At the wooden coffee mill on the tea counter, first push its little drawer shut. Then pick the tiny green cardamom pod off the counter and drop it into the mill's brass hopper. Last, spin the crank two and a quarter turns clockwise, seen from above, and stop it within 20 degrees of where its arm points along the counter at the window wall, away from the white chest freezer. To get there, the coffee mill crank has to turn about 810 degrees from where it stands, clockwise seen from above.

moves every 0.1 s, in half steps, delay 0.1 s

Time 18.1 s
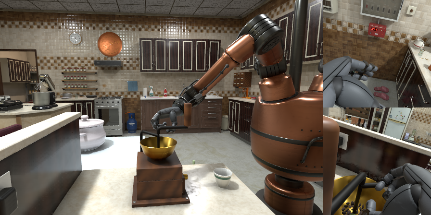C507 R501543402487578439403478492011t515523590i515556591m505536562r491534555e578463404 L691480373426555461448491585080t513510603i518411604m503411605r489410602e735404465

hold
hold
hold
hold
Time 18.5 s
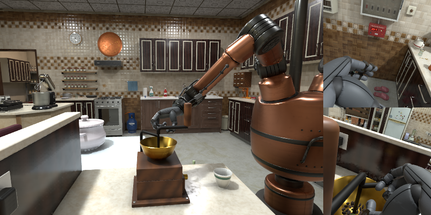C507 R501543402487578439403478492011t515523590i515556591m505536562r491534555e578463404 L691480373426555461448491585080t513510603i518411604m503411605r489410602e735404465

hold
hold
hold
hold
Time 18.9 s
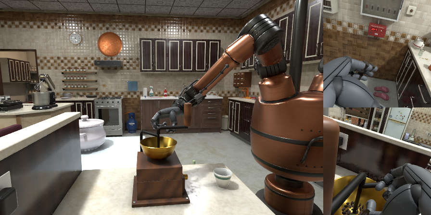C507 R501543402487578439403478492011t515523590i515556591m505536562r491534555e578463404 L691480373426555461448491585080t513510603i518411604m503411605r489410602e735404465

hold
hold
hold
hold
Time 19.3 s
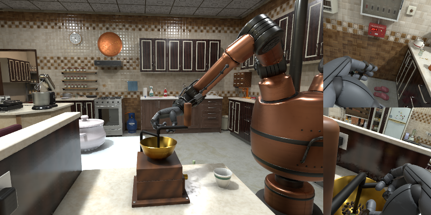C507 R501543402487578439403478492011t515523590i515556591m505536562r491534555e578463404 L691480373426555461448491585080t513510603i518411604m503411605r489410602e735404465

hold
hold
hold
hold
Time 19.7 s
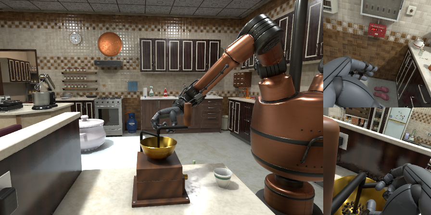C507 R501543402487578439403478492011t515523590i515556591m505536562r491534555e578463404 L691480373426555461448491585080t513510603i518411604m503411605r489410602e735404465

hold
hold
R500488500500502500500
R500474500499504498500
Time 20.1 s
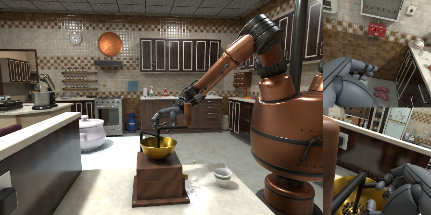C507 R501543402487578439403478493011t515523590i515556591m505536562r491534555e578463404 L691480373426555461448491585080t513510603i518411604m503411605r489410602e735404465

R501452502498508493500
R501432502498510491500e522432510
R502422501498512491500
R502418501498514491500
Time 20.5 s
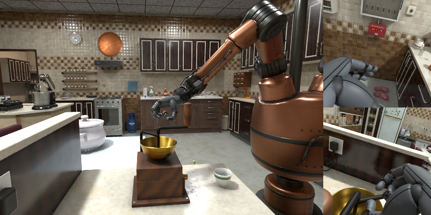C507 R501531401487578438402483499011t515523590i515556591m505536562r491534555e581453406 L691480373426555461448491585080t513510603i518411604m503411605r489410602e735404465

R506418500496514491500e533414530
R513422497497514489500t499494500i499506500e541418532
R532438488497518487500t498489501i498512500
R553458482497520487500t498490501
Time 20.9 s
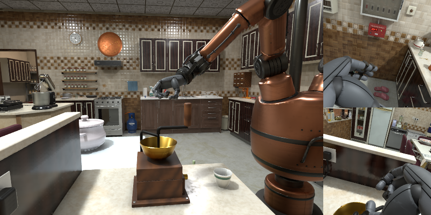C507 R503513401486578438401490510016t514520590i514559591m505536562r491534555e588434412 L691480373426555461448491585080t513510603i518411604m503411605r489410602e735404464

R567486477497516489500t498493500
R567508475498512491500
R549514481500508494500t500498499e544500483
R529510487499506496500t501499500
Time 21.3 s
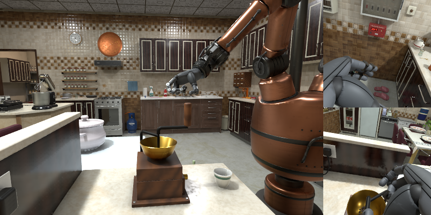C507 R517511396485578439402498522029t512511591i513568591m505536562r491534555e602425414 L691480373426555461448491585080t513510603i518411604m503411605r489410602e735404465

R512504495
hold
hold
hold
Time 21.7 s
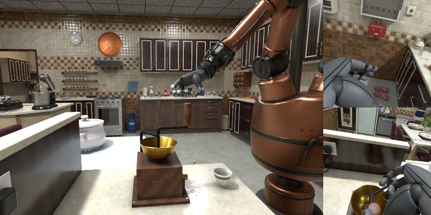C507 R519512395485578439403500524029t513510591i513568591m505536562r491534555e606425413 L691480373426555461448491585080t513510603i518411604m503411605r489410602e735404465

hold
hold
hold
hold
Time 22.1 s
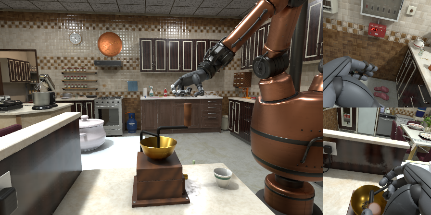C507 R519512395485578439403500524029t513510591i513568591m505536562r491534555e605425413 L691480373426555461448491585080t513510603i518411604m503411605r489410602e735404465

hold
hold
hold
Rt500499502i500502503m500500502
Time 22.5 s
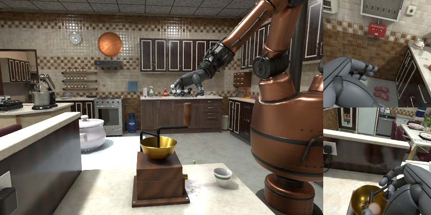C507 R519512395485578439403500524029t513510591i513568591m505536562r491534555e605425413 L691480373426555461448491585080t513510603i518411604m503411605r489410602e735404465

Rt501495508i501508510m499502515
Rt502488512i503515513m499516533
Rt499483509i507517508m500544538
Rt500486504i505508503m501546526
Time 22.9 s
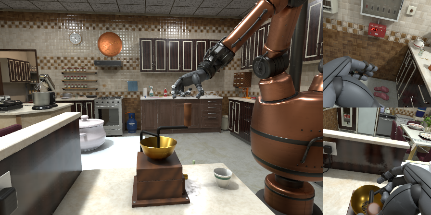C507 R519512395485578439403500524049t514502601i515582604m504544588r491534555e605425413 L691480373426555461448491585080t513510603i518411604m503411605r489410602e735404465

Rt500491501i504502501m501536509
Rt499496500i502502500m501517500
hold
Rt499503501i500498501m500499500
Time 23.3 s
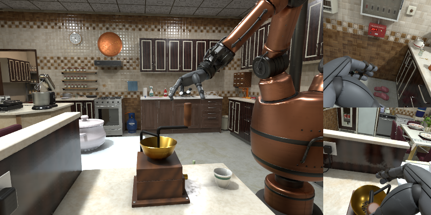C507 R519512395485578439403500524081t513490603i520588605m505588605r491534555e605425413 L691480373426555461448491585080t513510603i518411604m503411605r489410602e735404465

R501506498t500516501i500488501m500488500
R501516498
R501528496i500490500m500489500
R501536496t500510500i500490500m500488500
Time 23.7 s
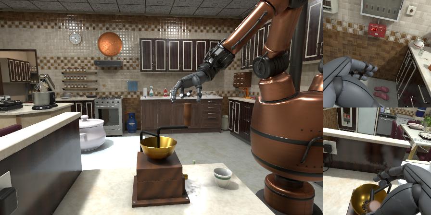C507 R519515395485578439403500524061t513504605i520577606m505578605r491534555e605426412 L691480373426555461448491585080t513510603i518411604m503411605r489410602e735404465

R501540496t500513500i500490500m500488500
R501540496t500508500i500490500m500488500e494542469
R500536494t500504500i500496500m500495500e497540472
R500530492t500503500i500494500m500496500
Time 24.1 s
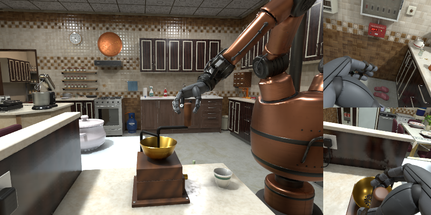C507 R520524394485578439403500524037t513515605i520565606m505564605r491534555e603434405 L691480373426555461448491585080t513510603i518411604m503411605r489410602e735404465

R501520488t500501500i500498500
R501512488t500507499i500495499m500495499r500500499
R502506492t500502499i500497499m500499499r500500501
R502502492i500499500m500501500
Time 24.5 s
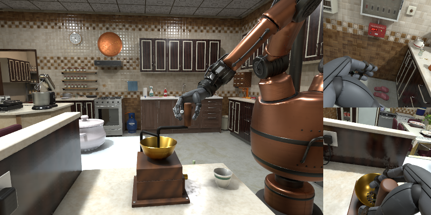C507 R520528392485578439403500524029t513519604i520560605m505560605r491534554e603439402 L691480373426555461448491585080t513510603i518411604m503411605r489410602e735404465

Rt500498500m500501500
Rt500503500i500496500m500496500
Rt500503501i500495500
Rt500503501i500495500m500496501r500500501
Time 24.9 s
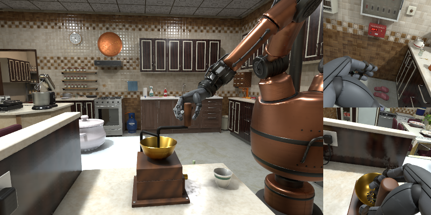C507 R520528392485578439403500524026t513520604i520558605m505558605r491534555e603440402 L691480373426555461448491585080t513510603i518411604m503411605r489410602e735404465

Rt500504500i500495500m500496500
Rt500505500i500495500m500495500
Rt500505500i500495500m500495500
Rt500504500i500495500m500495500
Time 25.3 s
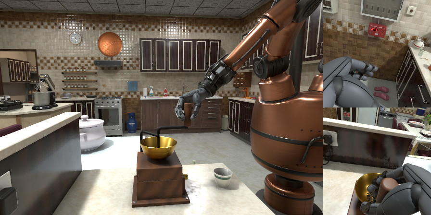C507 R520528392485578439403500524015t513525605i520552605m505553605r491534555e603440402 L691480373426555461448491585080t513510603i518411604m503411605r489410602e735404465

Rt500505500i500494500m500495500
Rt499505500i500494500m500495500
Rt499505500i500494500m500495500
Rt500505500m500495500
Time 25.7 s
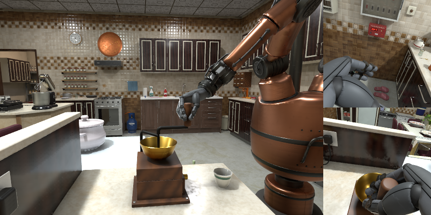C507 R520528392485578439403500524004t513530605i520545606m505547605r491534555e603440402 L691480373426555461448491585080t513510603i518411604m503411605r489410602e735404465

Rt500505500i499498499m500495500
Rt500503499i498494498m500499499
Rt501510496i497489496m500497497r500501500
Rt502517492i496486495m499494496r500501498
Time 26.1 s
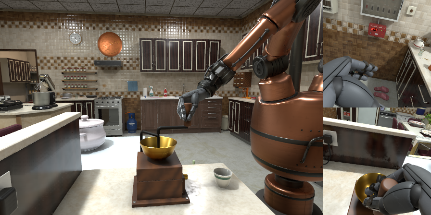C507 R519528392485578439403500524000t513533605i521546607m505544605r491534553e603439402 L691480373426555461448491585080t513510603i518411604m503411605r489410602e735404465

Rt502519491m499493496r500500498
Rt501517493r500501498
Rt501515493i498489495
Rr500501498
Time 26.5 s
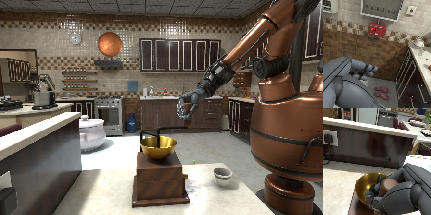C507 R519528392486578439403501524000t513536603i519543606m505542604r491536550e603439402 L691480373426555461448491585080t513510603i518411604m503411605r489410602e735404465

R505498491
R504498478499498502500
R503496459t500514494i497492497r500500499
R497496439
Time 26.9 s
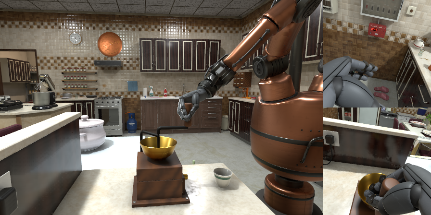C507 R520528390486578439403500523000t513537602i520541605m505541604r491537549e603440402 L691480373426555461448491585080t513510603i518411604m503411605r489410602e735404465

R488496426i497490496r500499499e509512490
R473496420t500513494m500495497e498516491
R458496420t499513494e480516496
R443496430r501500501
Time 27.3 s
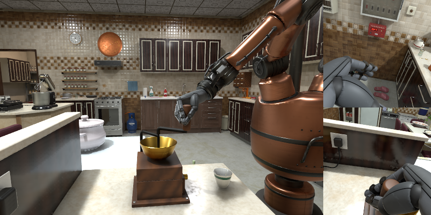C507 R516528376485578439403500524000t514537603i520542606m505540603r491536546e604442401 L691480373426555461448491585080t513510603i518411604m503411605r489410602e735404465

R431496441
R423498457
R416498472t498514494
R413498490502498501500
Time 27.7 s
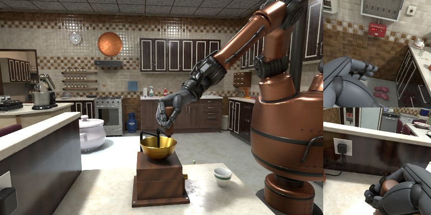C507 R501528366485578439403500524000t514537603i519542605m505540603r491536545e592445403 L691480373426554461448491585080t513510603i518411604m503411605r489410602e735404465

R413496507i498491496
R414496524
R420496542e431512551
R427496558t501516493i497491496e442508552
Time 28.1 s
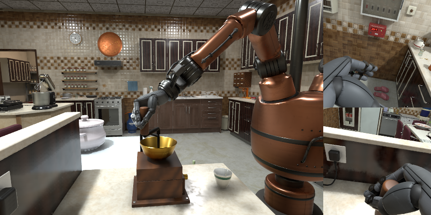C507 R485528368486578439403500524000t514536603i520540605m505539602r491536545e576449412 L691480373426555461448491585080t513510603i518411604m503411605r489410602e735404465

R440496574e449498554
R455496587i496492496e462490547 L499498502
R471496594
R491496599t500515493i495490496m499495498
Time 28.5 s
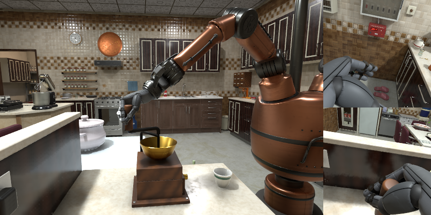C507 R473528381486578439403500523000t514537603i521541605m505540603r492536547e566449421 L691480372426555461448491585080t513510603i518411604m503411605r489410602e735404465

R508496598
R526498593t500514494i496487494
R544498585i496485493 L503498503
R560496575i496487494
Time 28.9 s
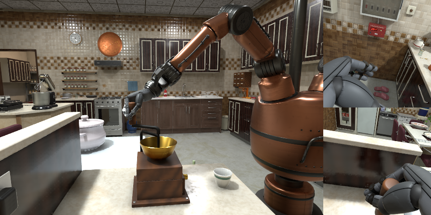C507 R475528400486578439403501523000t514538603i521542605m504540603r492537546e565444426 L691480372426555461448491585080t513510603i518411604m503411605r489410602e735404464

R570498561i495489495e526468495
R579498545e532468490
R585498530t502513494i501484493e536468491 L504500501
R590500513e539468488
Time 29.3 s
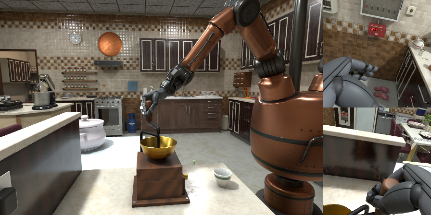C507 R489528411485578439403500523000t513538603i515545606m504540604r492537546e570437426 L691480372426555461448491585080t513510603i518411604m503411605r489410602e735404464

R592500497e542470485
R589500479t500513494i497486494e546476478
R583500465i497487495m500493496e549480474
R575500448500498500500i496488495e552486471
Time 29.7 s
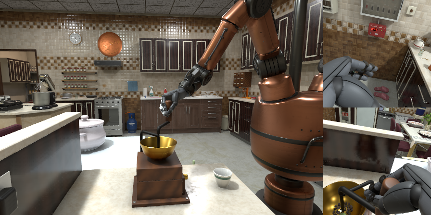C507 R507528410485578439403500523000t514539603i521542605m504540604r492537546e578431423 L691480373426555461448491585080t513510603i518411604m503411605r489410602e735404465

R565500437t499512495m500495497e553492465
R554500426i495489496e555500461
R540500416e553506461
R524498409e546514461
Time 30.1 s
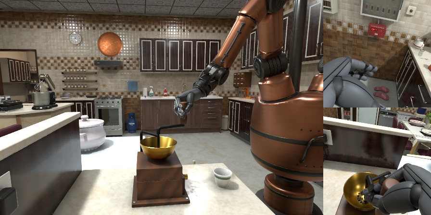C507 R518528397486578439403501523000t515538603i523542605m506538603r491536545e589429417 L691480373426555461448491585080t513510603i518411604m503411605r489410602e735404464

R508498407
R491498412
R480498424t499514494i494488495m499496498
R477498442
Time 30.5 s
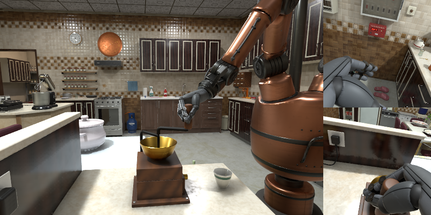C507 R518528381486578439403501523000t515539603i523542605m506538603r491536545e595432411 L691480373426555461448491585080t513510603i518411604m503411605r489410602e735404465

R480498459
hold
R496498484
hold
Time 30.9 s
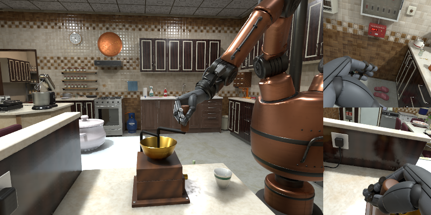C507 R515528375486578439403501524000t515538603i523541605m506537603r491536545e594435409 L691480373426555461448491585080t513510603i518411604m503411605r489410602e735404465

hold
hold
hold
R489498478
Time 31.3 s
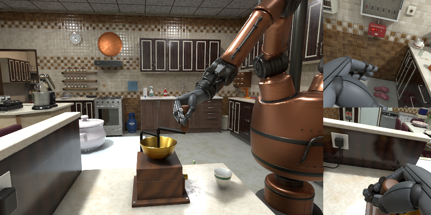C507 R515528375485578439403501524000t515538603i523541605m506537603r491536545e594435408 L691480373426555461448491585080t513510603i518411604m503411605r489410602e735404465

R478498467
R460498458
R443496453
R428498459
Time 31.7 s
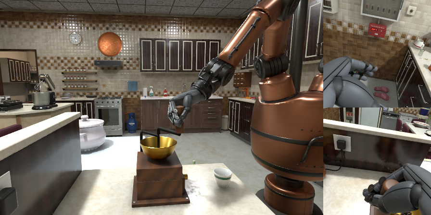C507 R509528369486578439403501524000t515538603i523540605m506537602r491536545e592438408 L692480373426554461448491585080t513510603i518411604m503411605r489410602e735404465

R419498469t499516493
R412498488
R412498504i494490496
R412498523
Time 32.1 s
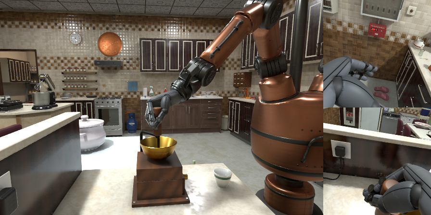C507 R493528365486578439403501524000t516538604i522540605m506537602r491536544e580444411 L692480373426554461448491585080t513510603i518411604m503411605r489410602e735404465

R418496539
R428496557
R438496572i496488495
R452498588
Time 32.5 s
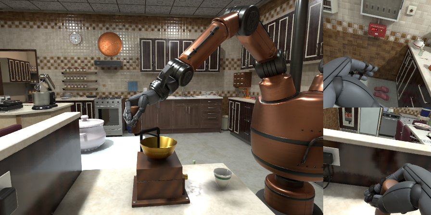C507 R478528372485578439403500524000t515537604i520542605m505536602r491536545e567448421 L691480372426555461448491585080t513510603i518411604m503411605r489410602e735404465

R468498597t499516493e468484562
R490498601502498501500e481474553
R510498598e491468545
R528498593
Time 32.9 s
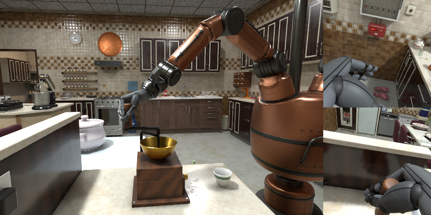C507 R472528391485578439403500523000t515538604i520543606m506537602r492537546e560445433 L690480372426555461448491585080t513510603i518411604m503411605r489410602e735404465

R544498585
R558496575
R570498561 L504500501
R581498546499500502500t498514494
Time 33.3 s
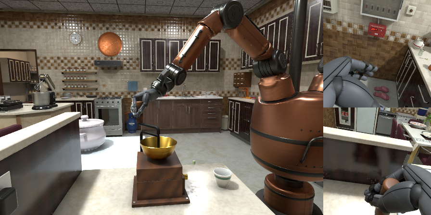C507 R480528407486578439403500523000t515538603i520543606m506537602r491537546e562437439 L691480373426555461448491585080t513510603i518411604m503411605r489410602e735404465

R587498531
R592498513
R592498499500498500500
R588500481
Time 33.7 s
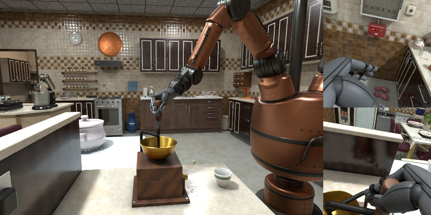C507 R498528412485578439403500524000t515538604i520543606m506537602r491537546e568429440 L691480373426555461448491585080t513510603i518411604m503411605r489410602e735404464

R585500466
R579500449
R569500439
R556500426t497515493i496488495 L504500499
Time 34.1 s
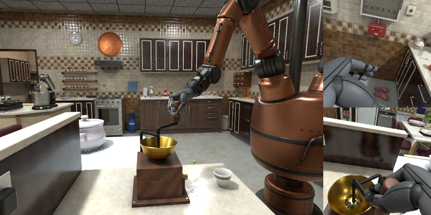C507 R513528405486578439403501524000t515538604i520543606m506537602r492536546e575424437 L690480373426555461448491585080t513510603i518411604m503411605r489410602e735404464

R542500416e535506450
R526500410
R510500405t497514494i497485494
R491498406
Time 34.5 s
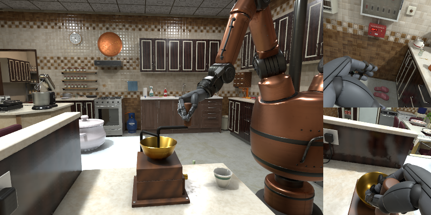C507 R519528389486578439403501524000t515538603i519544606m506537602r491536545e581425428 L691480373426555461448491585080t513510603i518411604m503411605r489410602e735404465

R476498408i496487495
R457498415t496515493i494491496
R446498427
R438496441i496487494 L499500498
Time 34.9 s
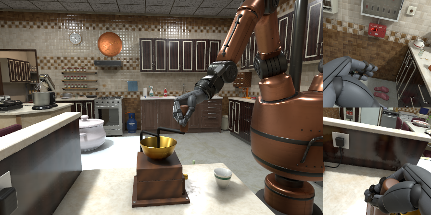C507 R513528373486578439403501524000t515537604i520543606m505537602r491536544e584431419 L691480373426554461448491585080t513510603i518411604m503411605r489410602e735404465

R436496455
R444496472i496490496
R457496484t496517492i496494497
R474496490
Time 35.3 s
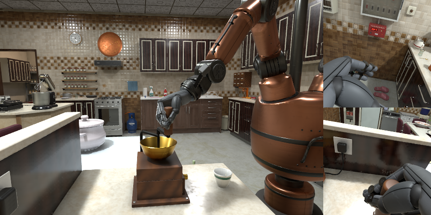C507 R502528366486578439403501524000t515537604i522540605m505536602r491536544e580438415 L691480373426554461448491585080t513510603i518411604m503411605r489410602e735404465

hold
L498500499
Ri496492497
R491496493499496502500t497512495i497494498r500500501
Rt499504499i499498500m500499500
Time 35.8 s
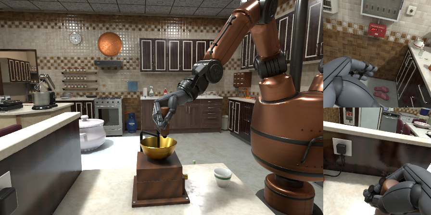C507 R500528366485578439403500524000t515537604i522541605m505536602r491536544e579439415 L691480373426554461448491585080t513510603i518411604m503411605r489410602e735404465

Rt500499500i500501500m500501500r500500501
R493496496t500497500i500503501m501503500r500500501
Rt499496500i500505501m501506500
Rt498483499i500521500m502519502r500498505
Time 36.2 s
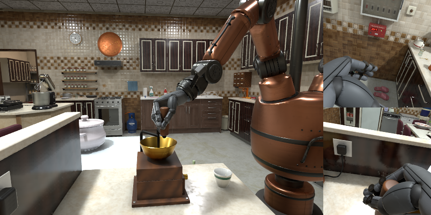C507 R500528365485578439403500524000t516533604i522543606m506537602r491536544e578440416 L691480373426555461448491585080t513510603i518411604m503411605r489410602e735404465

Rt497481499i499517500m502518503r500498506
Rt497483499i499512499m500514502r500498510
Rt499497500i498503499m498507501r501499508
Rt500504501m498503501r501501511 L499500498
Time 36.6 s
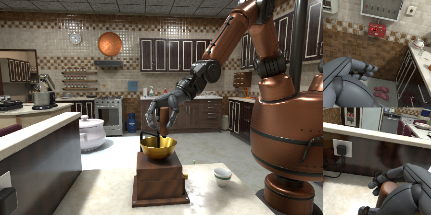C507 R499528366485578439403500523031t513515604i521559606m507556604r491533550e578439416 L691480373426555461448491585080t513510603i518411604m503411605r489410602e735404465

R500498492t500499501i499505500m499507501
R500490492t500485501i500517500m500518501r500501508
R500478492t500475500i500528499m500529500r500501506
R500456492t500477498m500524499
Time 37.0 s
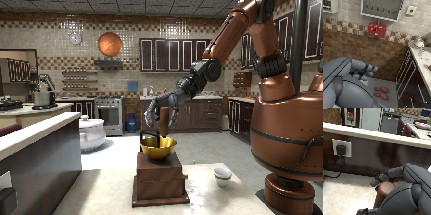C507 R499527367486578439403500523050t513508605i520571606m506570606r492534558e578438417 L691480373426555461448491585080t513510603i518411604m503411605r489410602e735404464

R505438495r500500503
R510430501i500504499r500499501
R513430506500500500500r500498500
R524438519r500499496
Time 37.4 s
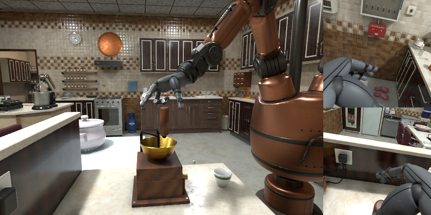C507 R500514366486578439403500522081t513490603i520589604m506589605r492534562e582431420 L691480372426555461448491585080t513510603i518411604m503411605r489410602e735404464

R537448531r500500494
R552458546r500500495 L499498502
R565466556r500500497
R567472556499500498500
